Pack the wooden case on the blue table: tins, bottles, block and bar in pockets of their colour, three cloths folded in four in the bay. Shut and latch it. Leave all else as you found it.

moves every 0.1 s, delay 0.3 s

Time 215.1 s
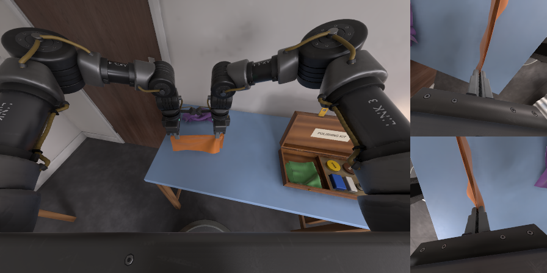C552 R513630355500600500494500600003e563533331 L466629352500600500506500400003e415535330 E500552

R515503512501493500500 L516503501501494500500
R510505506502495500500 L511505500501495500500
R506510498503497500500e506502500 L506510495502497500500
R503516491503499500500e506506501 L503516491503498500500
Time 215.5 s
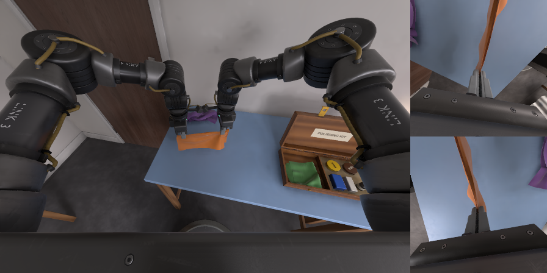C552 R518630360500600499486501599003e565533331 L473630353500600500515500401003e420537331 E500552

R501519488504499501500e509508501 L501519488504500501500
R501519487504500501500 L501519487505500501500
R502517487506500501500 L502517486506500501500
R503515485506500501500 L503515486507500501500e506505501
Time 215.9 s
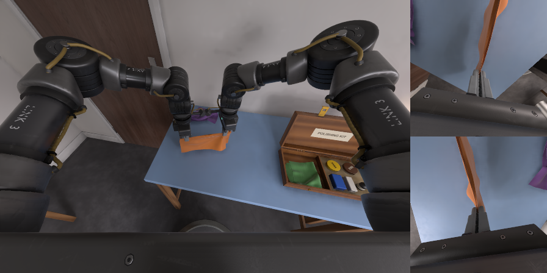C552 R521635359500600504482496598003e569535332 L475635351499600504518504402003e423541332 E500552

R502513484507500502500 L502513485507500501500e507505501
R503512484507500502500 L502512484507500501500
R503512485508500502500 L503512484507500501500
R503513485508500501500 L503513485507500502500
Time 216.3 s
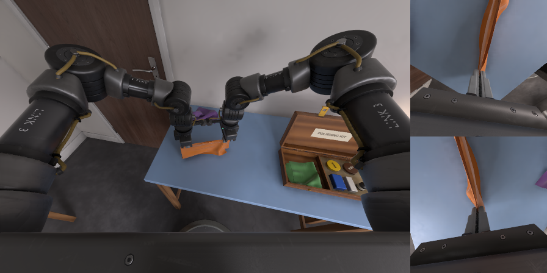C552 R522641353498599512482488598003e572538332 L476641345498599512518512402003e425543332 E500552

R502513485507500501500 L502513486507500502500
R503513486507500501500 L503513486508500502500
R503513486507500501500 L502513485508500501500
R503514486508500501500 L503513485508500501500
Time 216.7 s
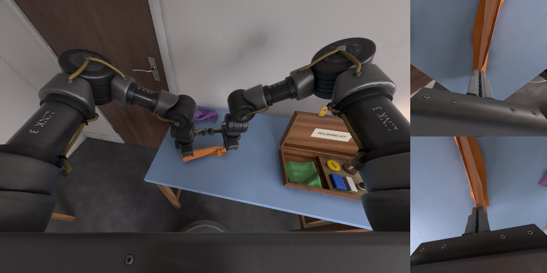C552 R523646348496598522483478596003e575542332 L477646340496598521518522404003e429547333 E500552

R502514485508500501500 L503514485507500501500
R502514485507500501500 L503514486507500502500e531506498
R502513486507500502500 L502513486507500502500e536501498
R503513485507500502500e502525500 L502513486507500502500e537502497
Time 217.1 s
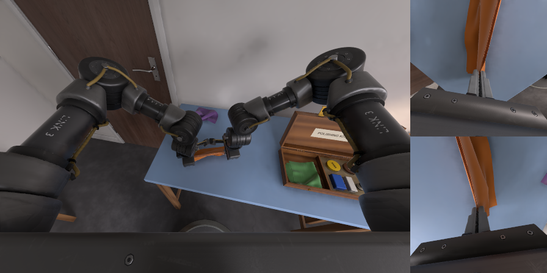C552 R524651343495595530483470594003e575545333 L478650335495595530517530406003e434550333 E500552

R503513485507500501500e499527500 L503513485507500501500
R503513485507500501500 L503513485507500502500
R502511488507500501500 L502511487506500501500
R502510489506500501500e494520499 L501509489505500501500
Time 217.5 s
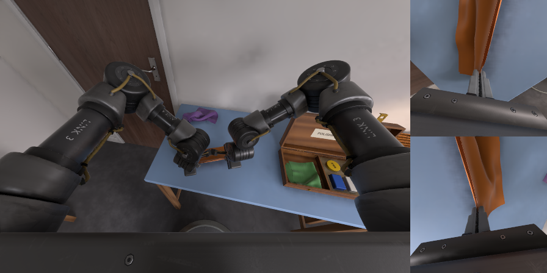C552 R525657337492592539484460590003e574555333 L479657329493592540516540410003e449554332 E500552

R501507492504500500500e499520499 L501507492504500501500
R501505494502500500500e502517498 L501505494503500501500
hold
R501501499501500500500
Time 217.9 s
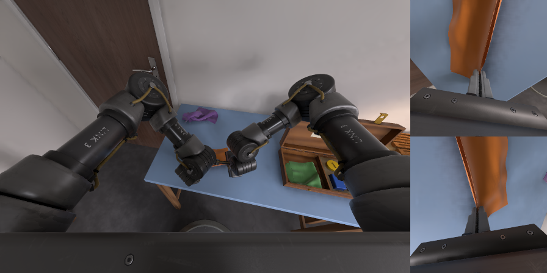C552 R526660333491588546484453587003e573563333 L480660324492589546516547413003e458559329 E500552

hold
hold
R500500500
hold
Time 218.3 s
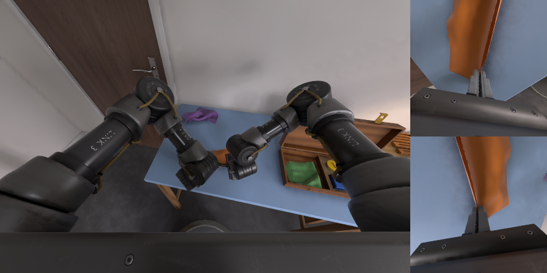C552 R526661332491588547484452586003e573565332 L480661324491588547516548414003e460560329 E500552

R500500500500500500510 L500500500500500500510
R500499500500500500506 L500500500500500500506
R500499500500500500514 L500499500500500500514
hold
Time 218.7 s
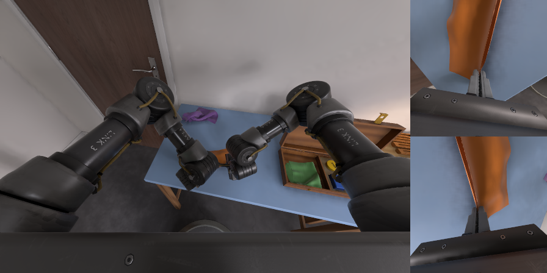C552 R525661332491588547484452586003e573565332 L480661324491588547516548414003e460560329 E500552

R500499500500500500516 L500498500500500500516
R500498500
R500497499 L500498499
R500493496 L501494496e510491496
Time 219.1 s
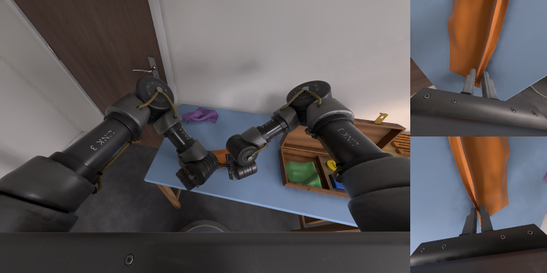C552 R526661332491588547484452586023e573565332 L480660324491588547516548414024e460560329 E500552

R501488492 L502488492e519480494
R502481489e492490502 L502482489e523476493
R503478487499501500505e484479502 L501478487500500500507
R503477490497505501500 L498477492496500499500
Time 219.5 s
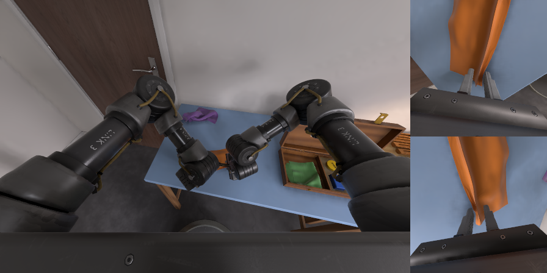C552 R526658331491588547484452586024e571563332 L480658322491588547516548414024e464557328 E500552

R502479495494510501510 L494478499492500499513
R502481498491513501500 L485480507489500498500
R502482499490514502505 L479482511488500498508
R503482499490514502500 L474483514487500497500
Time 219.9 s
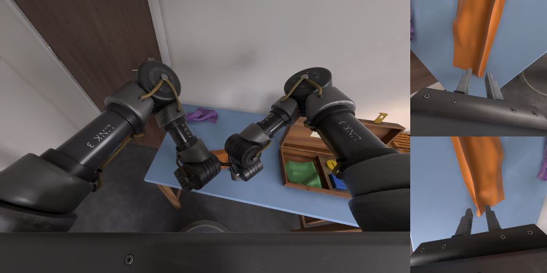C552 R527651327492589546488454588033e567557334 L480651320492589545516546412037e466550327 E500552

R502483499490515502504 L470483515487500497507
R501484501490515502500 L468483515487500497500
R501485503490514502505 L466484514487500498500
R503486505490514502500 L468485511489500498500
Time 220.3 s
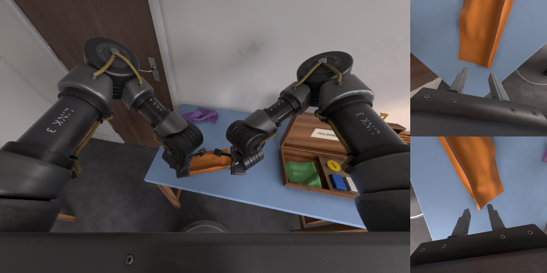C552 R528644327497594535506465594043e570547333 L472644323495595530517530406053e443541332 E500552

R503487506491514502505 L470485508491500499500
R503489507491514502500 L471485506493500499500e458486487
R502490509491514502505 L470485506494500499503e461485485
R502492513490514502500 L469486506494500499500
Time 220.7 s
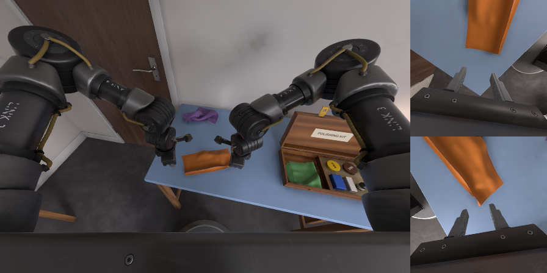C552 R529638328501598521527479594053e578540331 L459638328498599513518514403054e411534329 E500552

R502493515490514502503 L468486505494500499500
R502495516491513502500 L471488504495500499500
R502497514493511501500 L476490503496500499500
R501499512495508501500 L482493502497500500500
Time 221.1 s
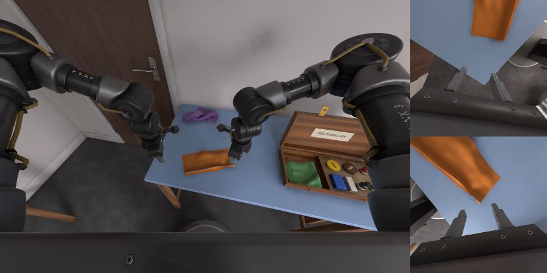C552 R530634333501600508544492589061e583538330 L447632331499600505518506402054e397529323 E500552

R501500509497506501500 L487495501497500500500
R501500505498503501500 L493498500
hold
hold
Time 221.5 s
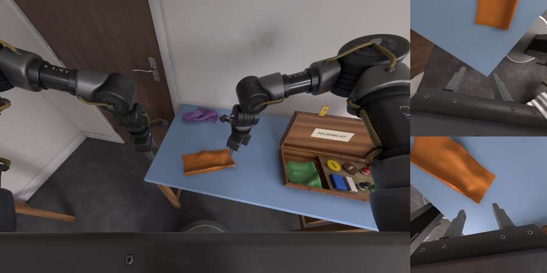C552 R530633337500600501554499584061e584538330 L440629332500600501518501402057e389528319 E500552

hold
R496500500500503500500
R491501501500506500500
R485502501500509500500e483501504
R481503501500511499500e480502505
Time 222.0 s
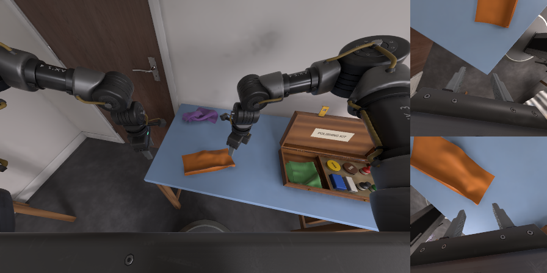C552 R530633338500600500556500583061e585538330 L438628332500600500518500402057e388528318 E500552

R479505500500513500500e478503504
R478508500500515500500e478508504
R479510500500515500500 L500499500
R479511501500515500500
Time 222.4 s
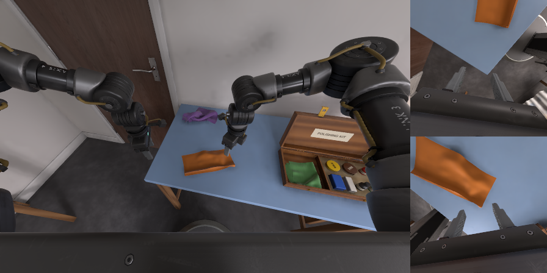C552 R525635338500600500564500577061e580540331 L439629332500600500518500402057e388528318 E500552

R480515500500515500500
R480515501501516500500
R481517500501516500500
R481517500500515500500
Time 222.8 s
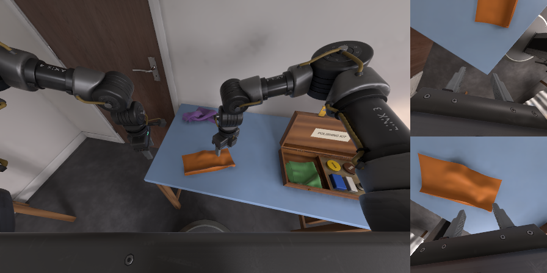C552 R516638338500600499579500561061e570544333 L439628332500600500518500402057e388528318 E500552

R482518499500515500500
R483518501500515500500
R484521500501514500500
R485524500500512501500
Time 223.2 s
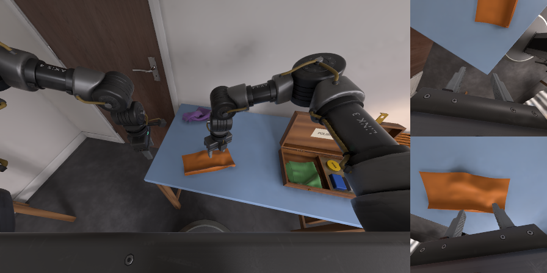C552 R509645339500600500590500544061e563550334 L439628332500600500518500402057e388528318 E500552

R488525499500510501500
R490523499500509500500
R493518499500506500500
R495513500501504500500e491508499
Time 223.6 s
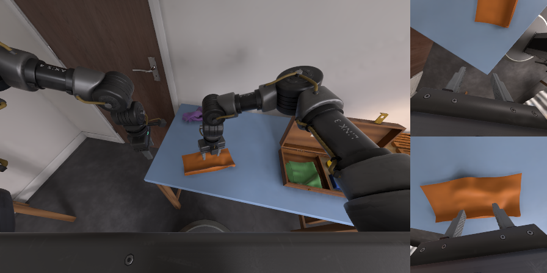C552 R503653339500600500596500527061e557559333 L439628332500600500518500402057e388528318 E500552

R498510500
R499508500500501500500
R500507500
R500506500
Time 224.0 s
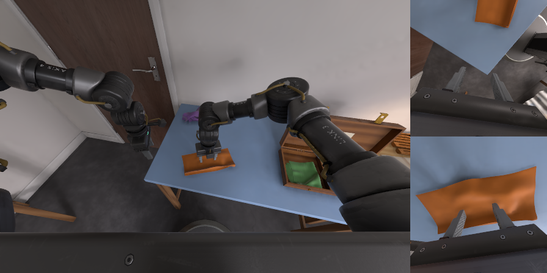C552 R500660338500600500598500520061e554563333 L439628332500600500518500402057e388528318 E500552

R500506500
R500505500
hold
R500504499
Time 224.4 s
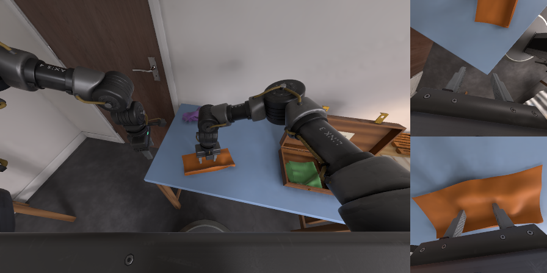C552 R500662338500600500598500519061e553564332 L439628332500600500518500402057e388527318 E500552

hold
hold
R500504499500500500494
hold
hold
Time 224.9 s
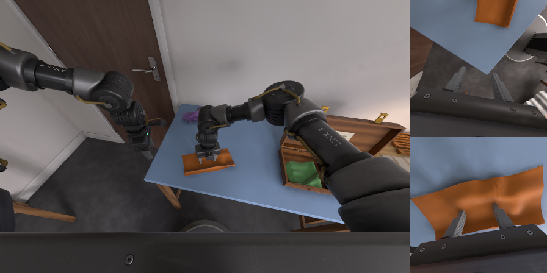C552 R500663339500600500598500519061e553565333 L439628332500600500518500402057e388528318 E500552

hold
R501504500500500500494
hold
hold
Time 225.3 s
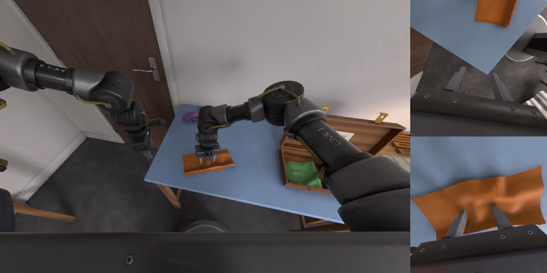C552 R500663339500600500598500519056e553565333 L439628332500600500518500402057e388528318 E500552

hold
R501504500499500500494
hold
hold
hold
